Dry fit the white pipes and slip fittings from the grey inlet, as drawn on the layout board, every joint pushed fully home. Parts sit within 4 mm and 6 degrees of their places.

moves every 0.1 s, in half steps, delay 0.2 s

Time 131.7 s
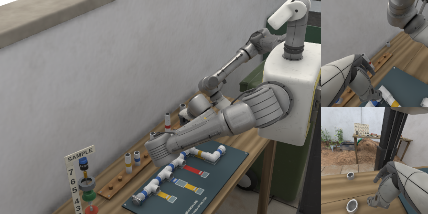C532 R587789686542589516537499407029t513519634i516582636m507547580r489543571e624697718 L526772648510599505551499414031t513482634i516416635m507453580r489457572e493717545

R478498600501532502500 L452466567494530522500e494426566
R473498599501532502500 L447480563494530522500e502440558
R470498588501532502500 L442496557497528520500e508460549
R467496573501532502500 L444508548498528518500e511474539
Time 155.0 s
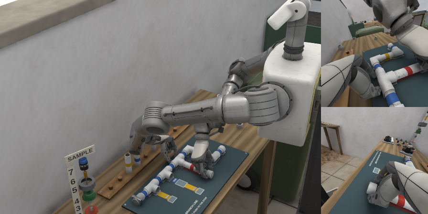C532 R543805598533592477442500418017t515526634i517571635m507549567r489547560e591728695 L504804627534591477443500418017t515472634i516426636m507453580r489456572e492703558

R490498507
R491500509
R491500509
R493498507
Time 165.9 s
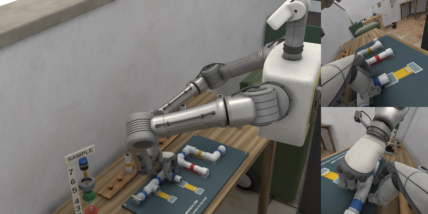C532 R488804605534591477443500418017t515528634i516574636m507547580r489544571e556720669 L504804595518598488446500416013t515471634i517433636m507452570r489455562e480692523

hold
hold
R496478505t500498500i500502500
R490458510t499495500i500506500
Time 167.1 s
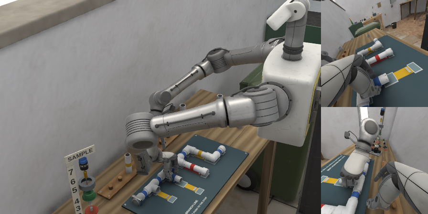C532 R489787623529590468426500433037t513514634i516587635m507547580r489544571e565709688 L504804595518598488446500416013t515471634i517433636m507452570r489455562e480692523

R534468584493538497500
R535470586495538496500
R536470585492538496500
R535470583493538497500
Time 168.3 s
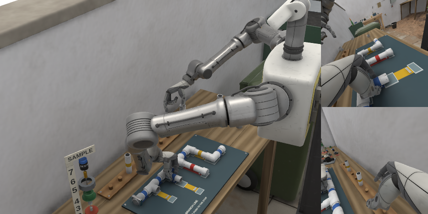C532 R509768679492582443401500513038t513514634i516587635m507547580r489544571e614686719 L505804596518598488446500416013t515471634i517433636m507452570r489455562e480692523

R526514577494538502500
R522528578494540502500
R521538576494540505500
R519544578494538505500
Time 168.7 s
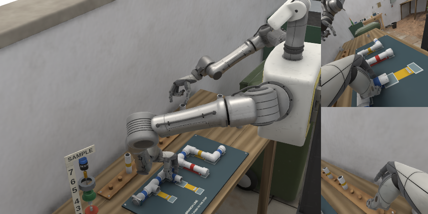C532 R515768697476579444409500541038t513514634i516587635m507547580r489544571e630692719 L505804596518598488446500416013t515471634i517433636m507452570r489455562e480692523

R519546578496538505500
R519546578496540505500
R519548578496542505500
R518546576496540505500 L500498497
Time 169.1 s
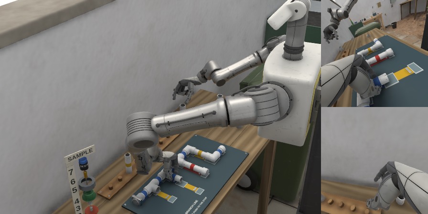C532 R518778717456575451426500567038t513514634i516587635m507547580r489544571e643713711 L505804596518598488446500416013t515471634i517433636m507452570r489455562e480692523

R518544573496538505500 L499500498498498494500
R516542567498536504500 L497500500493498487500
R515538555498532504500 L497500500489500485500
R512530543498526504500 L497498500489500485500t502493498i500505498m500500501r500500501
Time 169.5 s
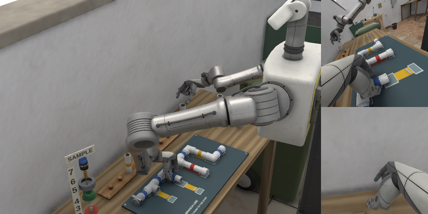C532 R522787734442572463447501585038t513514634i516587635m507547580r489544571e646729702 L504804596522597486446500416013t515471634i517433636m507452570r489455562e480693525

R506518523
R501506504503506500500 L500498497498500497500
hold
hold
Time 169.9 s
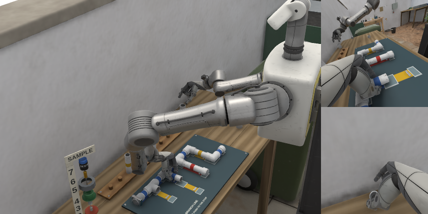C532 R523792741437571469456501590038t513514634i516587635m507547580r489544571e645735697 L504804596529594482446500416012t515470634i516432635m507452570r489455563e481694528

R502498496
hold
hold
hold
R499498496 L502498496
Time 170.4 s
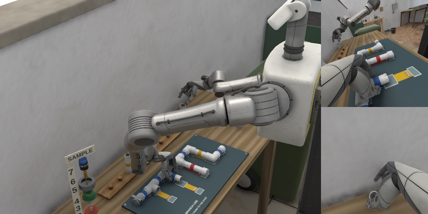C532 R523792740436571470457500590038t513514634i516587635m507547580r489544571e645737696 L504804596529594481446500416012t515470634i516432635m507452570r489454563e481694528

R498498494 L501498494
hold
hold
hold
R500512497t501504500i500497500
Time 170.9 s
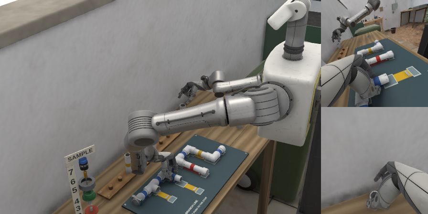C532 R523792740436571470457500590038t513514634i516587635m507547580r489544571e644737695 L504804596529594481446500416012t515470634i516432635m507452570r489454563e481694528

R499530496t501507500i500495500
R501544494i500495500
R502550496i500495500
R500542497t500502500i500495500
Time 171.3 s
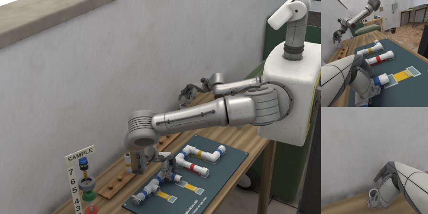C532 R522798740436571470457500590030t513520634i516583635m507547580r489544571e642740693 L504804596529594481446500416012t515470634i516432635m507452570r489454563e481694528

R500530497t500502500i500495500
R502516499500500500500t501504500i500495500
Rt501504500i500495500
Rt501505500i500495500
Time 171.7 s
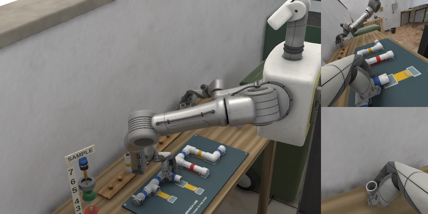C532 R522805740436571470457500590025t514522634i516578635m507547580r489544571e639742691 L504804596529594481446500416012t515470634i516432635m507452570r489454563e481694528

Rt501505500i500495500
Rt501505500i500495500
Rt500503499i500496499
Rt500508498i501491498m500500498r500500498
R500494497t501513497i502486496m500500496r500500497
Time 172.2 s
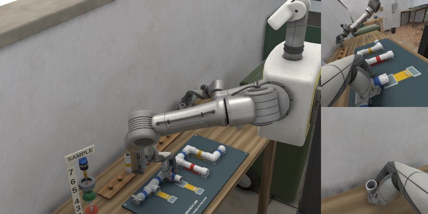C532 R522806740436571470457500590018t515526635i516573636m507547580r489544571e639742691 L504804596529594481446500416012t515470634i516432635m507452570r489454563e481694528

R500476497t501515496i502486496r500500497
R501456494t501516496i502485496m500500497r500500497
R504446485500496497500t501516496i502486496m500500497r500500497
R505446472503490493500t501515496m500500497r500500497e519460533
R505460452506482488500t501515496m500500497r500501497e517452537
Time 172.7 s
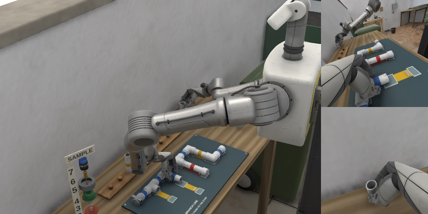C532 R522801740436571470457500590016t515527634i517572635m507547576r489544568e641741692 L504804596529594481446500416012t515470634i516432635m507452570r489454563e481694528

R505474435511474485500t501515497m500500497r500501497
R505482425512470482500t501515497m500500497r500501497
R506486419512468482500t501515497m500500497r500501497
R507488418514468482500t501515496m500500497
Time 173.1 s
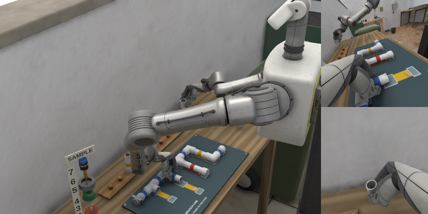C532 R524793728448579466444500583016t515527634i517572635m507548572r489545563e647730700 L504804596529594481446500416012t515470634i516432635m507452570r489454563e481694528

R509488417515468484500t501515496m500501498r500501498
R509488417515468484500t501515496r500501499
R507488418515468484500t501515496m500501499
R507488418517468485500t501515496
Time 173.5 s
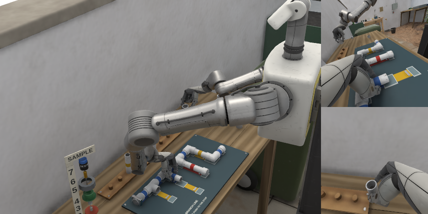C532 R526791714465587465429499570016t515527634i517572635m507548568r489546560e647725703 L504804596529594481446500416012t515470634i516432635m507452570r489454563e481694528

R508488415518468487500t501515496e477476519
R506488417519468489500t501515497
R509488417521468488500t501515497 Li501507499
R508490415519468489500t501515497
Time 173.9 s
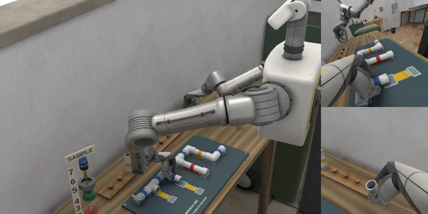C532 R528790696482594471415500552017t515527634i517572635m507549568r489547560e645720707 L504804596529594481446500416012t515470634i516432635m507452570r489454563e481694528

R505492415520468490500t501515496
R501494416521470492500t501515496
R498496415521470495500t501515496
R494500413522468496500t501515496
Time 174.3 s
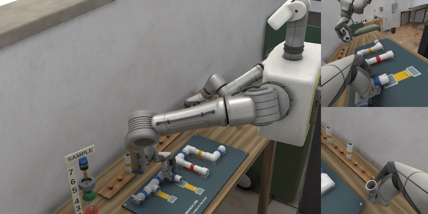C532 R530788677496599486404500528017t515527634i517572635m507549567r489547560e637721708 L504804596529594481446500416012t515470634i516432636m507452570r489454563e481694528

R492504414522468496500t501515496
R491504415520470498500t501515496e441526483
R492506414522470499500t501515496e439526480
R492506414523470501500t501515497
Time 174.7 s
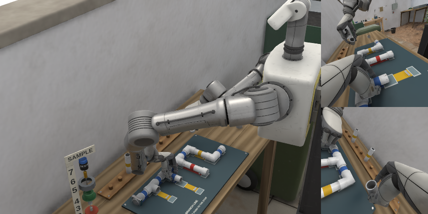C532 R529789662500600500400500508017t515527634i517572635m507549567r489547560e630726705 L504804595529594481446500416012t515470634i516432636m507452570r489454563e481694528

R494506416521470502500t501515497
R495506415521470502500t501515497
R495506415521470505500t501515496
R496506416522470506500t501515496e444526464
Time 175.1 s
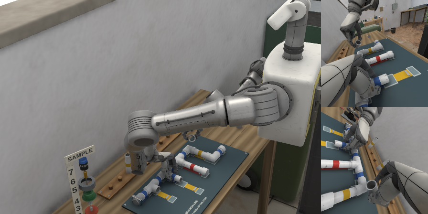C532 R527790642497598519401500483017t515527634i517571635m507549567r489547560e615734698 L504804595529594481446500416012t515470634i516432636m507452570r489454563e481694528

R497506418520470508500t501515496e444522464
R496506416520468508500t501515496e449522460
R496508416519470509500t501515496e451522456
R497508418518470512500t501515496
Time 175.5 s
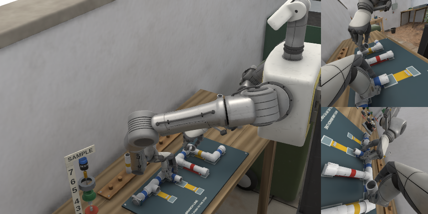C532 R525792625486593533408500461017t515527634i517572635m507549567r489547560e604740689 L504804595529594481446500416012t515470634i516432636m507452570r489454563e481694528

R499508420518470512500t501515496
R499508420518470512500t501515497 Lt500495499i501508498
R497508421518470514500t501515497e457512457
R498508422516468515500t501515497e459508460
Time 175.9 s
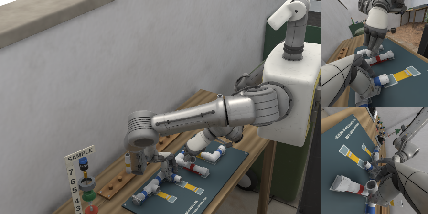C532 R524793610473587541417500444017t515527634i517572635m507549567r489547560e597744682 L504804595529594481446500416012t515470634i516432636m507452570r489454563e481694528

R498508422515468517500t501515496e464508460
R499510427512472516500t501515496e469508461
R499514437511474515500t501515496
R493526463507482510500t501515496
